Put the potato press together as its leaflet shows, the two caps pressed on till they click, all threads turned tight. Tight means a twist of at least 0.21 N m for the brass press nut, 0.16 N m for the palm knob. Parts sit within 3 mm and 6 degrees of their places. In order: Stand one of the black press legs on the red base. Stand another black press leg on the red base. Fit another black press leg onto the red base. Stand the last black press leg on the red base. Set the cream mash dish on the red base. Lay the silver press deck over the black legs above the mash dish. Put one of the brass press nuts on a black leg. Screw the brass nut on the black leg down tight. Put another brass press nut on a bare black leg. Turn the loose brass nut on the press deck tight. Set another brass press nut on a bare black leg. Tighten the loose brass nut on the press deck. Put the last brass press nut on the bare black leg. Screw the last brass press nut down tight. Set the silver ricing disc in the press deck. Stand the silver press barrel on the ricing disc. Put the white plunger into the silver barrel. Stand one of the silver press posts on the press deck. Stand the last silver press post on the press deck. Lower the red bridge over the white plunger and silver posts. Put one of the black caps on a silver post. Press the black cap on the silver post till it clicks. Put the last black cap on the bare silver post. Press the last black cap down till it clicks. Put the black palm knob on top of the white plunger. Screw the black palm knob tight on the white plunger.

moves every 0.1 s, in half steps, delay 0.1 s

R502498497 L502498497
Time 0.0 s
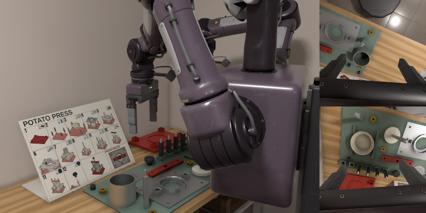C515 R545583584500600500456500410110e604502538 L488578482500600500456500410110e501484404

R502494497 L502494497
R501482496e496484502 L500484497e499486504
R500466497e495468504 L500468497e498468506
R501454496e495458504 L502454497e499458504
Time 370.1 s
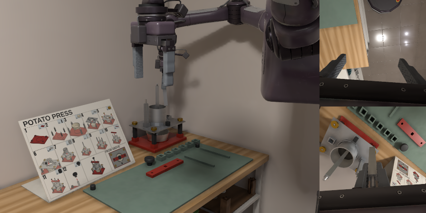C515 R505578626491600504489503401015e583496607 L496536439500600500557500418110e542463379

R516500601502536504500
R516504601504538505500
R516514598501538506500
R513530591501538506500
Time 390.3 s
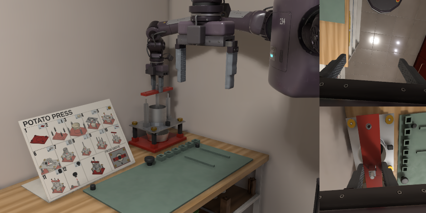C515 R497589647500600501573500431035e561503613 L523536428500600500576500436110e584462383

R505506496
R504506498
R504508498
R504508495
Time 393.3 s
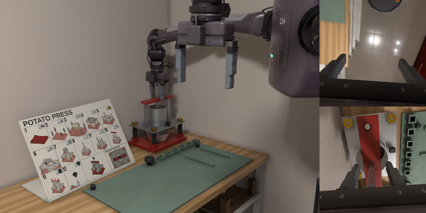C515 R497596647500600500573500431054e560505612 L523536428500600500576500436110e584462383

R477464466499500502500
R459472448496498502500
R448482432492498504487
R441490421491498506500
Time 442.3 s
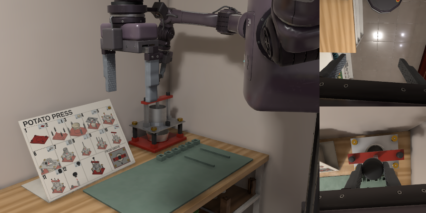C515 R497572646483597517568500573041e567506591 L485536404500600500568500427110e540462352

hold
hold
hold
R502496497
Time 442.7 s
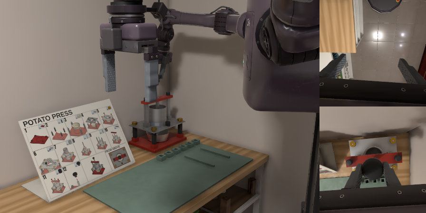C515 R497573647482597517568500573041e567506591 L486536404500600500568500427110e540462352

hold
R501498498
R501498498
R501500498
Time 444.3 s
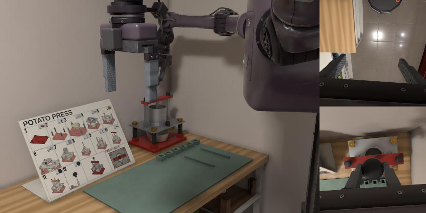C515 R496576647483597517568500573041e567507591 L485536404500600500568500427110e540462352

hold
R504496498500540500506
R505496496500582500500
R504496495500596500500
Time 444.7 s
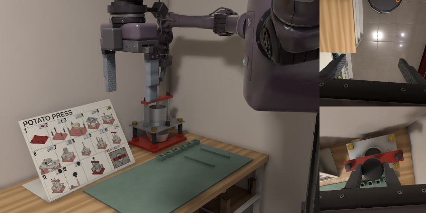C515 R497576648490597522591500541041e565507590 L486536404500600500568500427110e540462352

R504498495498598499500
R504500495498598499500e414478472 Le494498505
R505500494500594500500e408466463
R506498499501568498500e419480461
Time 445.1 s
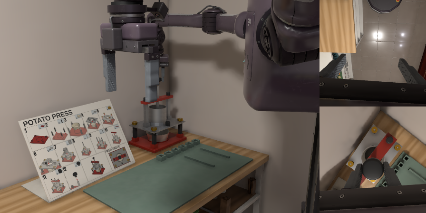C515 R497576647505597523598500479042e550503586 L486536404500600500568500427110e540462352

R504498498501542498500
R507498497500530500500
R507498497500526500500e448508470
R506498495500526500500
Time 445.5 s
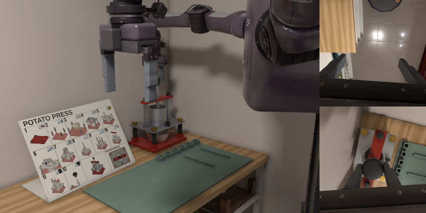C515 R497576648511597520589500454042e539503580 L486536404500600500568500427110e540462352

R504498495501526498500
R503496492503526500510e466518473 Le496496505
R505496494501518498509e483514485
R507496493500508500500
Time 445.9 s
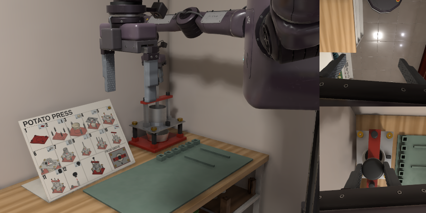C515 R497576647515597519579500439046e531507574 L485537404500600500568500427110e540462352

hold
hold
R506498495501490498500e506492505
R505500496500474497500e534468525
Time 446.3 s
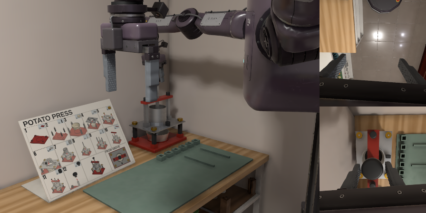C515 R497576648515597520582499443051e531506574 L485536404500600500568500427110e540462352

R504498495500462500500
R506494495499458502500
R504492495500456503500e551486529
R502496497500440500500
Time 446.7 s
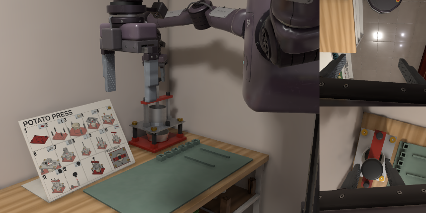C515 R497576648508597522595500467051e546499583 L486536404500600500568500427110e541462352

R501498496500418500500
R499498494500408500500
R501498496500406500500
R502498497500406500500e549514514
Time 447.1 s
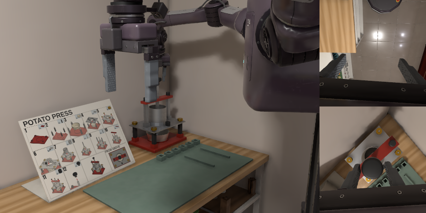C515 R496576647491597522591499541051e561498589 L485536404500600500568500427110e540462352

R502498497500406503500
R502498497500406500500
R501496496500404500500
R499496494500404500500
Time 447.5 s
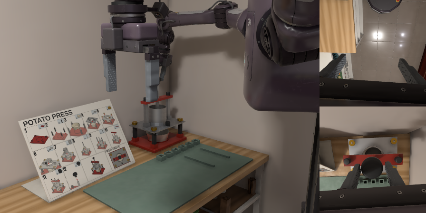C515 R496576647480597512550500587051e566500590 L486536404500600500568500427110e540462352

R502498494500406500500e463504493
R502498494500406500500
R504500495500410500487
R501496496502440501500
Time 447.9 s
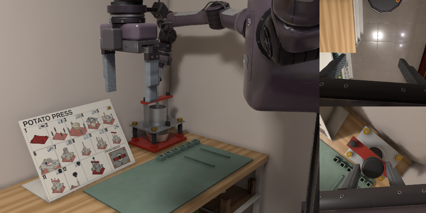C515 R497576647477597496483500599051e554500587 L486536404500600500568500427110e540462352

hold
R505496494
hold
hold
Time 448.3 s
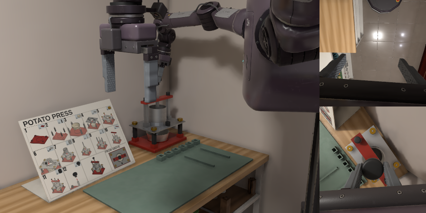C515 R496576647477597494473500596042e552500586 L486536404500600500568500427110e540462352

R504496495500504500500
R504500495500534500495
R504500495500570500500
R505500496499588502500
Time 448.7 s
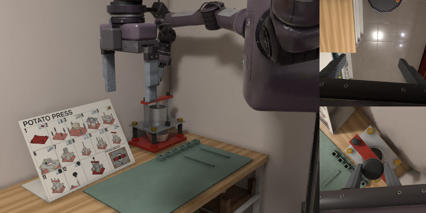C515 R496576647477597500499499600042e559501589 L485536404500600500568500427110e540462352

R504500498499594502500
R504500498499594502500
R502500497500594500500
R502500497498596499500
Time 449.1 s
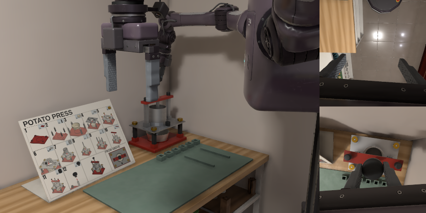C515 R496576647482597516564499577042e567503591 L486536404500600500568500427110e540462352

R502500497498596499500
R504500498500594500500e452490488
R505500496500594500500
R505500496500596500500
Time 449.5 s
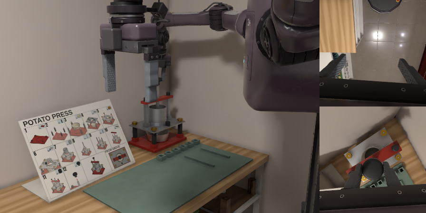C515 R497576648497597524599499516042e558501588 L486536404500600500568500427110e540462352

R504500495500594500500
R504498495500570500500
R504500495500544500500
R504500495500530500500
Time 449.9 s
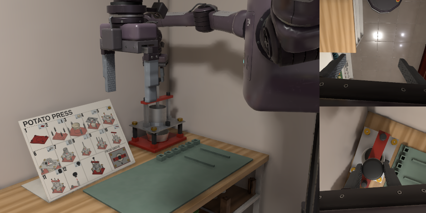C515 R497576648510597522593499463042e544503582 L485536404500600500568500427110e540462352

R505500496500526500500e448508470
R505500496500524500500
R504500495500524500500
R499500492502524501500
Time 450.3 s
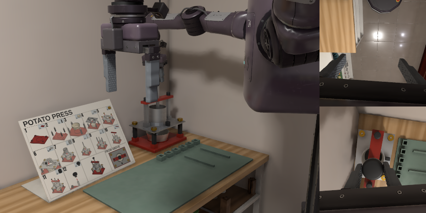C515 R497576647514597520583500444042e533506575 L485536404500600500568500427110e541463352

R499498492500518503510
R499500494499508502509
R502500497 Le493496503
hold
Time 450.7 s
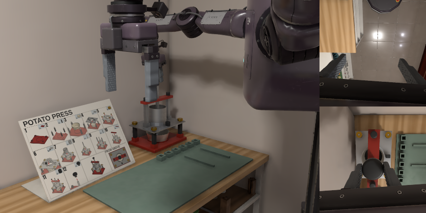C515 R497576647515597519579499439043e531506574 L486536404500600500568500427110e540462352

hold
R501494496502500501500
hold
hold
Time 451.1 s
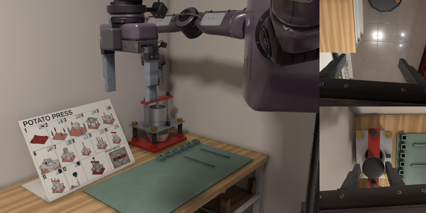C515 R496576647515597519579500439051e531506574 L485536404500600500568500427110e540462352

hold
R506498495
R506498495
R510498497e504496505
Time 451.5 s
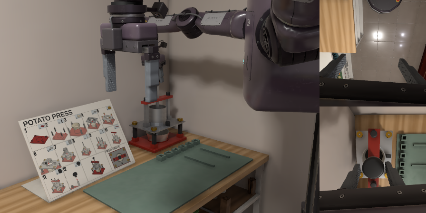C515 R496576647515597519579500439051e531506574 L485536404500600500568500427110e540462352

R514496498e509492509
Re505496504
hold
R505498494
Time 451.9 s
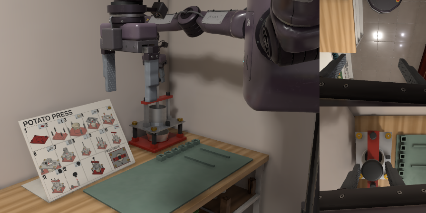C515 R498576648515597519579500439051e533505575 L486536404500600500568500427110e540462352

hold
R505498494500496500500e508492503
R508498496498472499500e543464529
R508498496500446500500e576462548
R505494496502432501500
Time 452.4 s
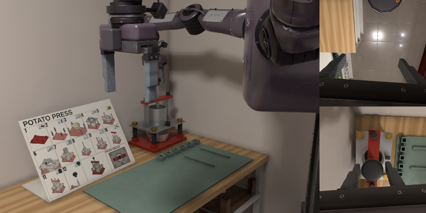C515 R498576648513597520587499451051e543499581 L485536404500600500568500427110e540462352

R502492497502420501500
R500496493500410500500
R499498494500406500500
R499500494500406500500e552516518
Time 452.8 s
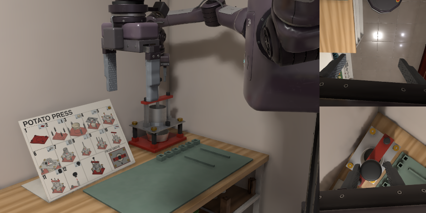C515 R498576648498597524599500511051e560497588 L486536404500600500568500427110e540462352

R501500496500406500500
R502498497500406500500
R502496497500406500500
R504498495500406500500
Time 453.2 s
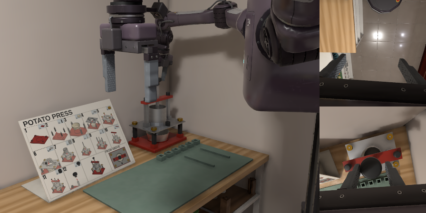C515 R497576648482597515561499579051e567500590 L486536404500600500568500427110e540462352

R501496496500404500500e474506496
R501496496500404500500
R502500494500406500500
R502498494500418500487
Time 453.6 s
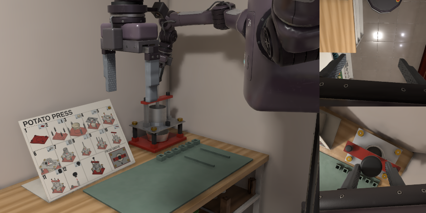C515 R497576647476597501503500600051e559500588 L486536404500600500568500427110e540462352

R502496494502452501500
hold
R506496495499498502500
hold
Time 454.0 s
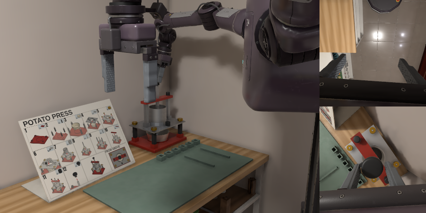C515 R497576647477597494473500596042e553500586 L485536404500600500568500427110e540462352

hold
R502498494500512500500
R504500495501546498495
R505500496498576499500
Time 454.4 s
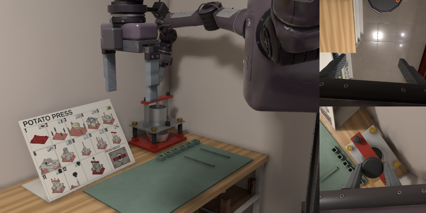C515 R497576647476597498488499599042e557500588 L485536404500600500568500427110e540462352

R507500497499590502500
R506500499500594500500
R504500498498596499500
R501500498498596499500
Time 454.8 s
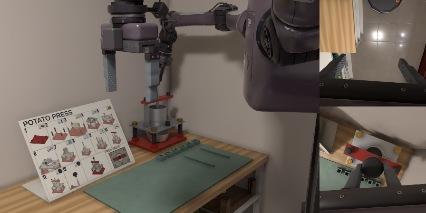C515 R497576647479597512546500589042e567503591 L486536404500600500568500427110e540462352

R502500497500594500500
R504500498500594500500e469492492
R506500499500596500500
R506500499500596500500
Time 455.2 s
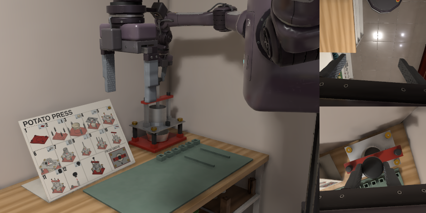C515 R497576648492597522593500537042e562502589 L485536404500600500568500427110e540462352

R506500499501596498500
R506500499501588498500
R505500496501566498500
R506502495500546500500
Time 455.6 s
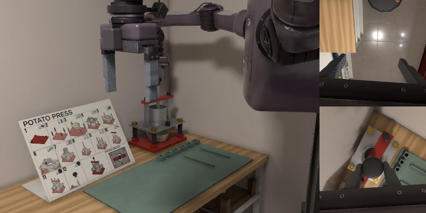C515 R497576648507597523596500471042e546503584 L485536404500600500568500427110e540462352

R510502497500536500500e441506465
R511504498500534500500e427516454 Le496496505
R504500498500532500500e432524454 Le496496505
R502500494501524498510
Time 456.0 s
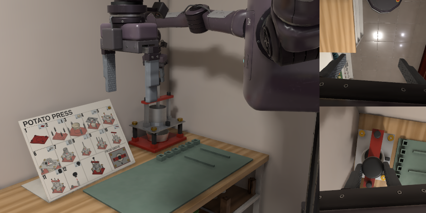C515 R498576648513597520583500445042e534505576 L486536403500600500568500427110e540462352

R502500497501512498509e486504492
hold
hold
hold
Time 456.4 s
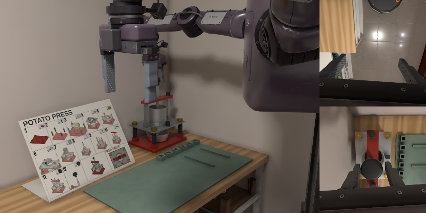C515 R498576648515597519578500438052e532505575 L485536404500600500568500427110e541462352

hold
R506498495498486499500e518480516
R506498495498460499500e562458540
R506496495500440500500e585462549
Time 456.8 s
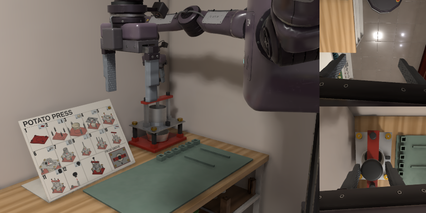C515 R498577648514597519583499445051e539501579 L485536404500600500568500427110e541462352

R502492497500426503500e583478543
R502494497500416503500
R501498496500408500500
R499498494500406500500
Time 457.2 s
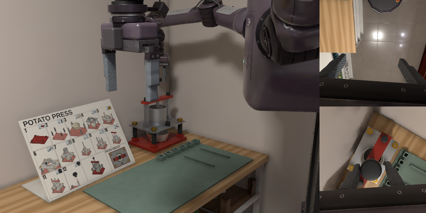C515 R498576648498597524600500509051e558497588 L486536404500600500568500427110e540462352

R499498494500406500500e548518515
R501498496500406500500
R502500497500406500500
R501496496502404501500
